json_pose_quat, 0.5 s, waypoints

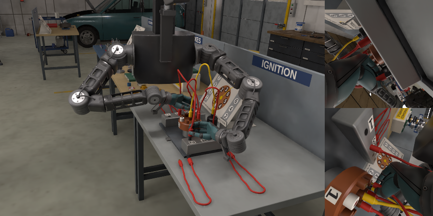R 249 124 941, 44 84 -32, -89 44 -9, 8, tips 15 37 124, 21 62 126, 4 59 125, -12 55 122. L 430 75 907, -33 -94 -8, 94 -33 1, 12, tips 15 -34 124, 21 -61 126, 4 -62 126, -12 -56 122. Base. Camera 1521 -225 1500, -91 14 -39, 14 99 2
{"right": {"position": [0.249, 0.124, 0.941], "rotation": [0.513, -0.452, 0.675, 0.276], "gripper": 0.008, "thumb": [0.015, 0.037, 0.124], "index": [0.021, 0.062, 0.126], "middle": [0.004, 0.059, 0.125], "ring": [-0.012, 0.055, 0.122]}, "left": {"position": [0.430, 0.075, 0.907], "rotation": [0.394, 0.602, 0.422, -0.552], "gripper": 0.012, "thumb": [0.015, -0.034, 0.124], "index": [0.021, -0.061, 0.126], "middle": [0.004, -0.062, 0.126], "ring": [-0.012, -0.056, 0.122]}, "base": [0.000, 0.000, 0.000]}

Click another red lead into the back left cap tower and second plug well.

{"right": {"position": [0.251, 0.124, 0.925], "rotation": [0.509, -0.455, 0.678, 0.272], "gripper": 0.000, "thumb": [0.020, 0.071, 0.106], "index": [0.020, 0.040, 0.117], "middle": [0.004, 0.047, 0.120], "ring": [-0.012, 0.054, 0.122]}, "left": {"position": [0.430, 0.075, 0.883], "rotation": [0.391, 0.604, 0.425, -0.550], "gripper": 0.000, "thumb": [0.019, -0.069, 0.108], "index": [0.020, -0.038, 0.117], "middle": [0.004, -0.049, 0.120], "ring": [-0.012, -0.054, 0.122]}}
